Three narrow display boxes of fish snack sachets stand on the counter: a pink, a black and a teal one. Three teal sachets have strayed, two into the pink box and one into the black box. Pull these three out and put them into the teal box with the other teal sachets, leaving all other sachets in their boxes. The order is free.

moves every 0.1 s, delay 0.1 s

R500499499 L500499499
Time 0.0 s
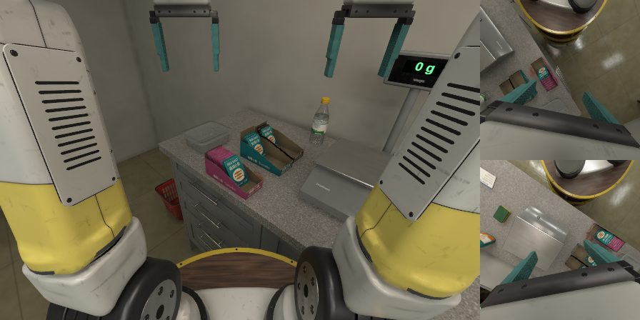C535 R564532371500600500400500498110e553487287 L470531386500600500400500498110e451489304

R494504501501498500500
R486512504502496501496
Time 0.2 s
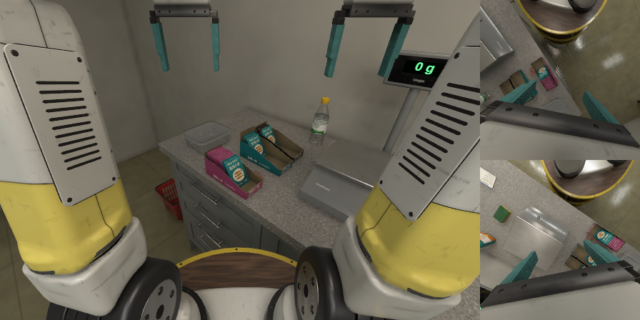C535 R563532372500600500400500497110e553487287 L471531386500600500400500498110e451489304

R476521507503492501500 L499500498
R468528511504489502493
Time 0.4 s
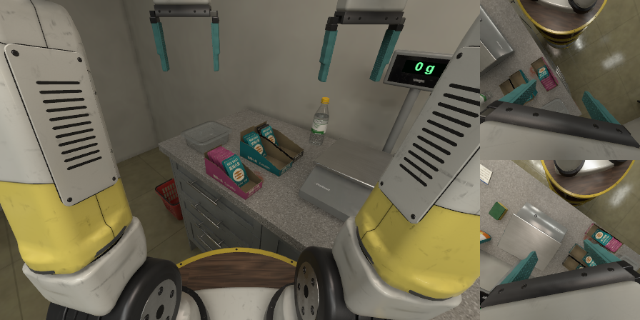C535 R558537373499600502400499491106e553487286 L470531386500600500400500498110e451489304

R463532512505488502500
R462534513505488502497
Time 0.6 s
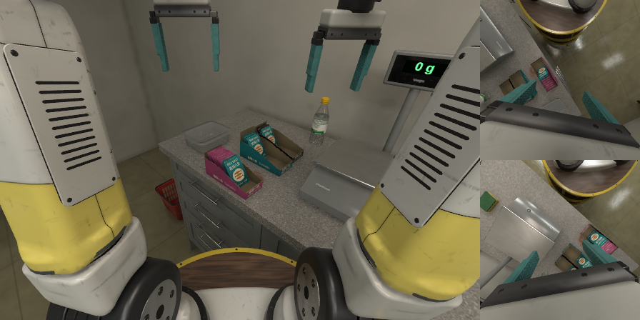C535 R550544377497600505402498482103e552487285 L470532386500600500400500498110e451489304

R461534513505487503500
R461534513506487503500
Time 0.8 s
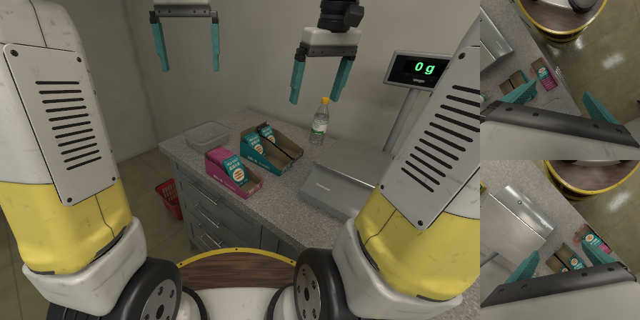C535 R541552380495600508404497473100e552487286 L470532386500600500400500498110e451489304

R462534513506487502500
R462533513505488502495
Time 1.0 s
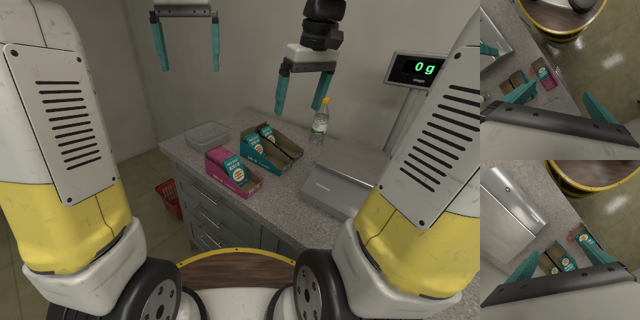C535 R533560383492599512407497463100e552487288 L470531386500600500400500498110e451489304

R461533513505488503500
R461534513505487503497
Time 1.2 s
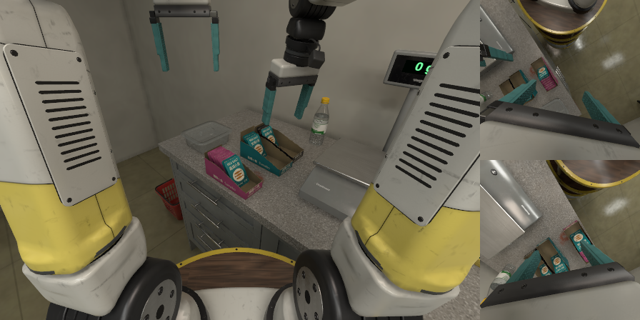C535 R525567386489598514411497455095e551487291 L470532386500600500400500498110e451489304

R462534513506487503500
R462534513506487503497
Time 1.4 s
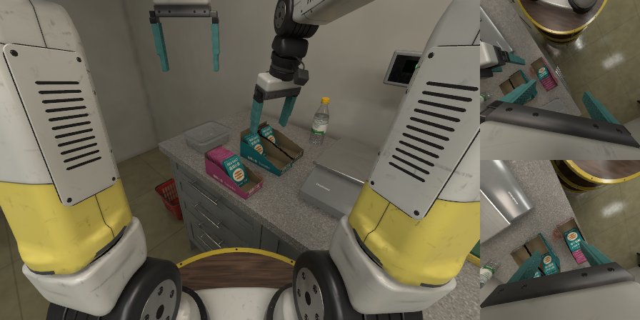C535 R516575389486598517416497446092e550487296 L470532386500600500400500498110e451489304

R462533513505487502500
R462532513505488502500
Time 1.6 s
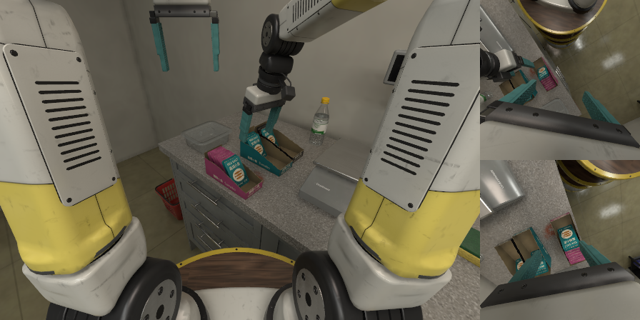C535 R508583392483597519422498438089e548488301 L470531386500600500400500498110e451489304

R468528511505490503500
R476521508504492502500
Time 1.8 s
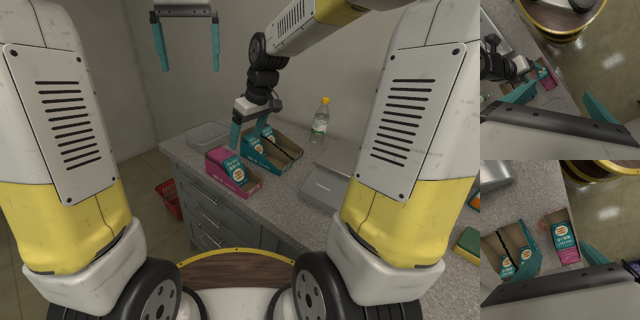C535 R500589395480596520427499431089e547489307 L470532386500600500400500498110e451489304

R486512504502495501500
R494504501
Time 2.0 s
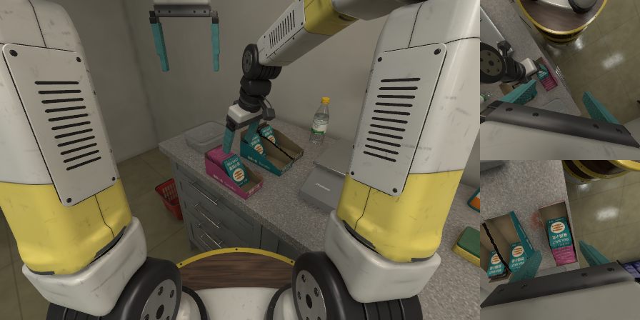C535 R497593396478595521430500428089e546490310 L470532386500600500400500498110e451489303

hold
hold
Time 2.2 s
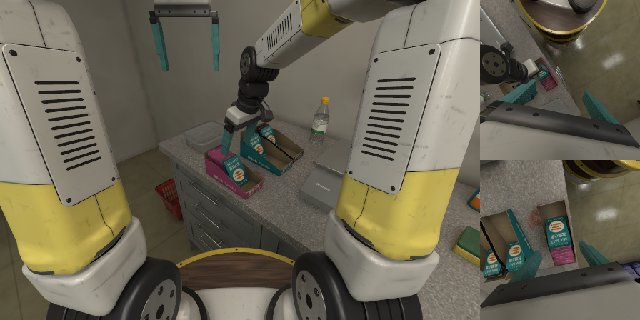C535 R492588395478595521430500428089e541485309 L466527384500600500400500498110e446484302

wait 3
R501499498
hold
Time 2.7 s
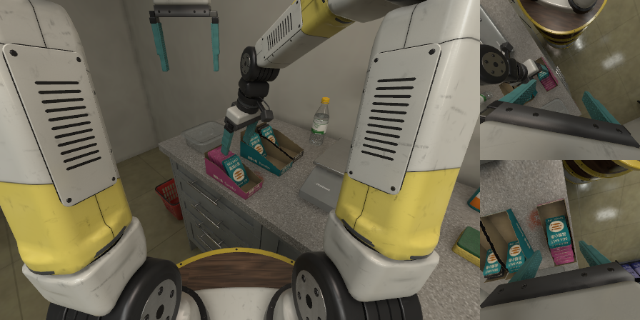C535 R497593396478595521430500428089e546490310 L470532386500600500400500498110e451489304

hold
R500500499
R499507500
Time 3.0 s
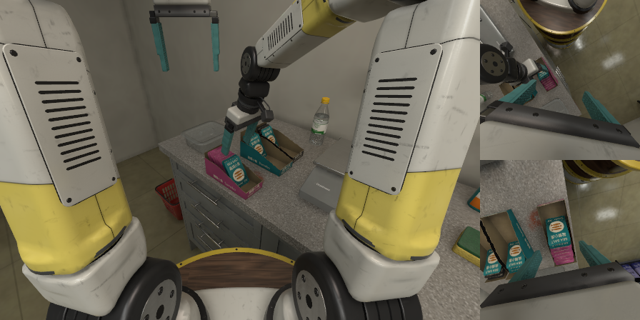C535 R497593396478595521430500428089e546490310 L470532386500600500400500498110e451489304

R499516501501500500497
R498525502
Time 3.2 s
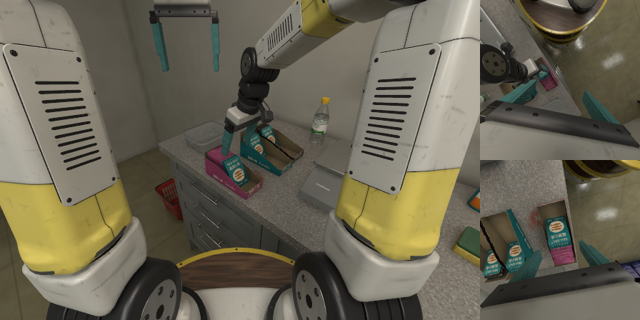C535 R496595397478595521430500428089e546490312 L470531386500600500400500498110e451489304

R497529503
R498528502
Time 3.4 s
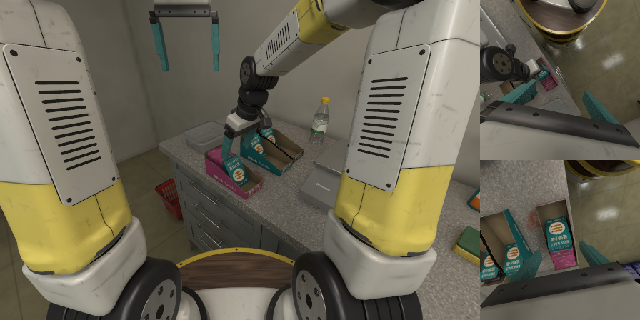C535 R496601397478595522430500428089e545492316 L470532386500600500400500498110e451489304

R499522501
R499516500
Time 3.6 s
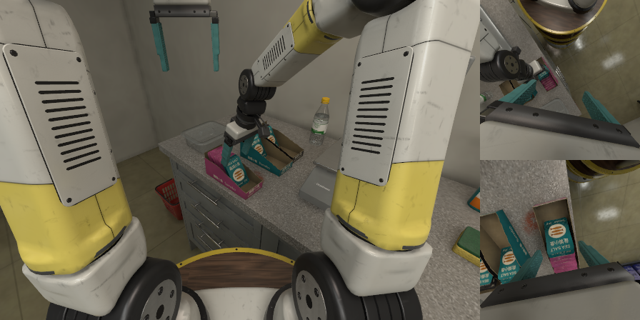C535 R491603397478595521430500428086e539488317 L466527384500600500400500498110e446484302

R499511500
hold
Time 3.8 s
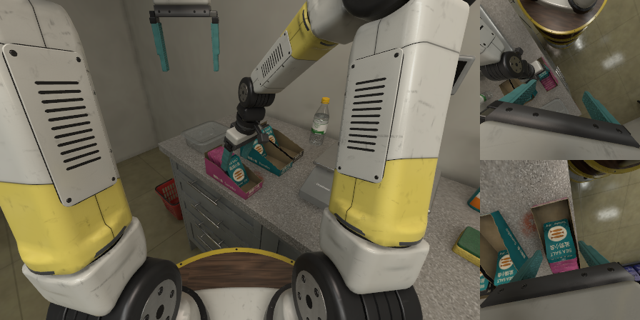C535 R490606397478595522430500428086e539489319 L466527384500600500400500498110e446484302

R500500499500500500497
R500499499500500500470
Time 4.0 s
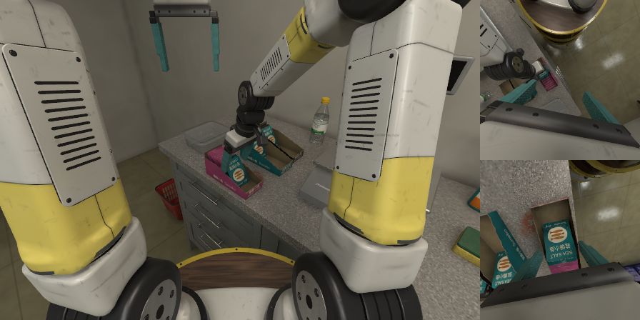C535 R490607397478595522430500428086e539489319 L466527384500600500400500498110e446484302

hold
hold
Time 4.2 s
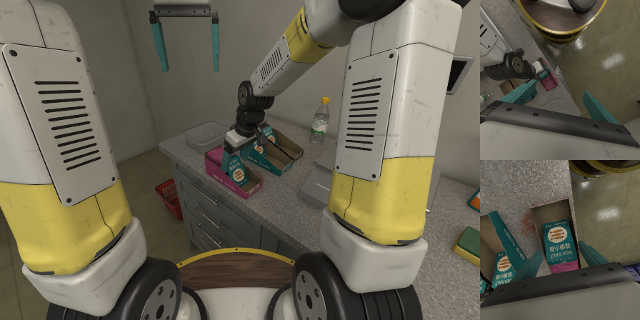C535 R495611399478595522430500428085e543494321 L470532386500600500400500498110e451489303

hold
hold
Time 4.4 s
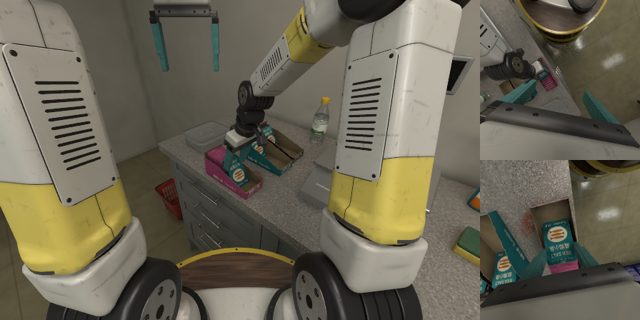C535 R495611398478595522430500428056e543494321 L470532386500600500400500498110e451489303

hold
R500500498500500500490
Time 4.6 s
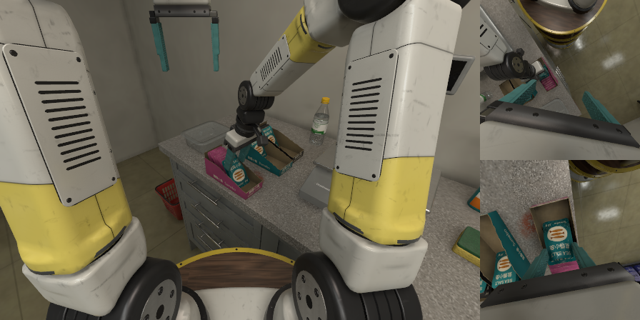C535 R495611398478595522430500428056e543494321 L470532386500600500400500498110e451489303

R503500496500500500490
R505500495500500500490
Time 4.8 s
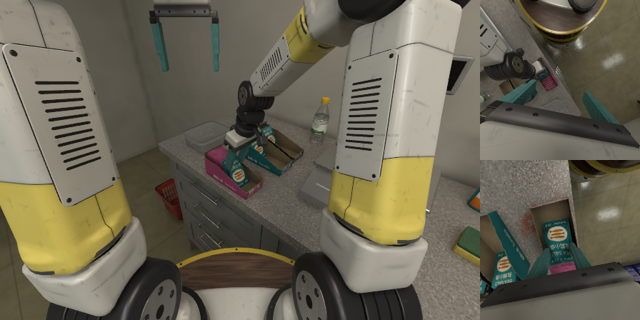C535 R495611398478595521430500428046e544494321 L470532386500600500400500498110e451489303

R506501493500500500490
R506502493500500500490
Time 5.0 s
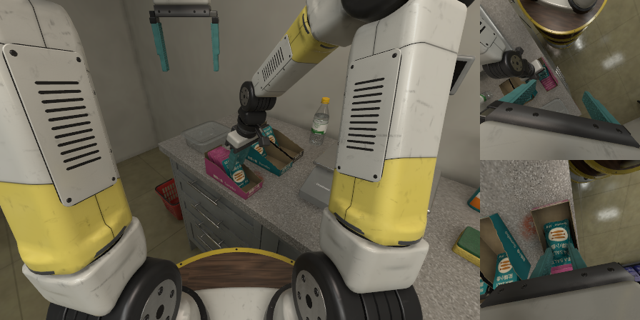C535 R497612397478595521430500428036e544493320 L470532386500600500400500498110e451489303

R507502493500500500490
R507502493500500500490
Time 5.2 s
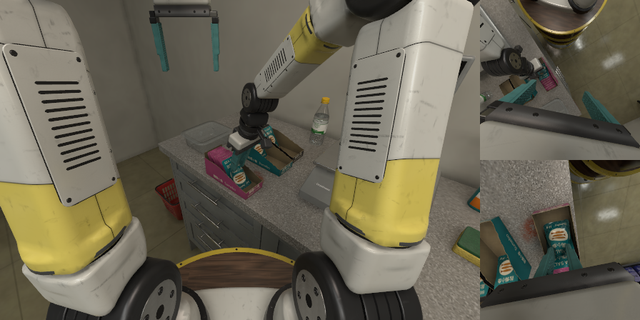C535 R498612395478595521430500428026e545493319 L470532386500600500400500498110e451489304

R504501495500500500490
R501499498500500500492
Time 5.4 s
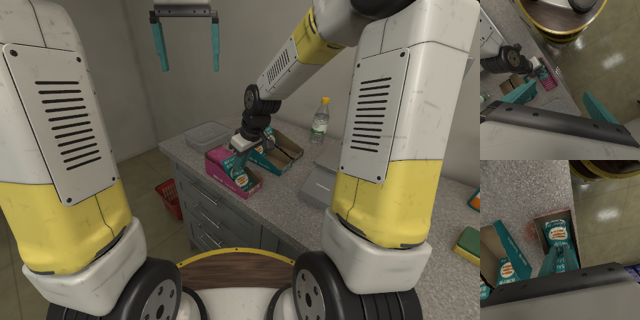C535 R499613394478595521430500428016e545493318 L470531386500600500400500498110e451489304

R500499499
R500499499500500500495
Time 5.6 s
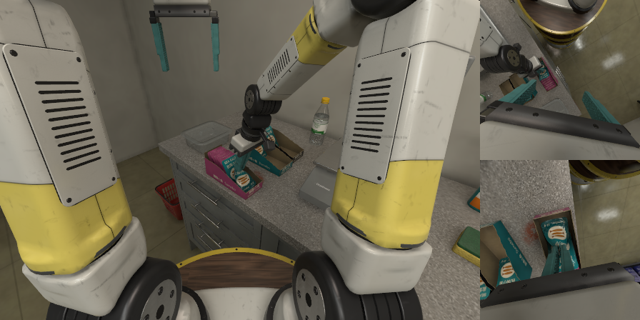C535 R499612394478595521430500428007e545493318 L470532386500600500400500498110e451489304

hold
hold
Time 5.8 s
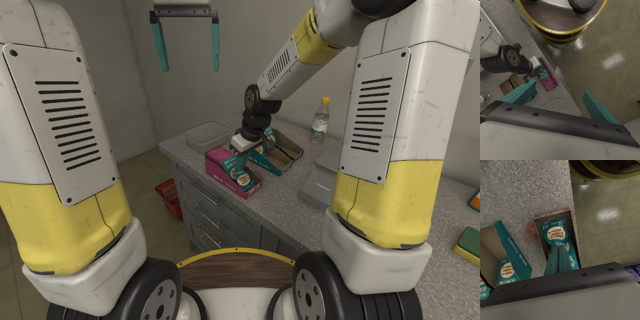C535 R499612394478595521430500428002e545493318 L470532386500600500400500498110e451489304

hold
hold
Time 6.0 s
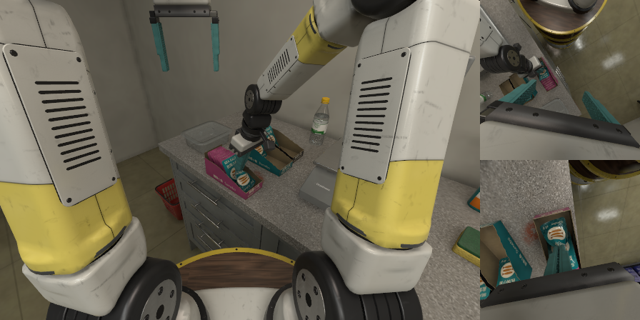C535 R499612394478595521430500428002e545493318 L470532386500600500400500498110e451489304

hold
hold
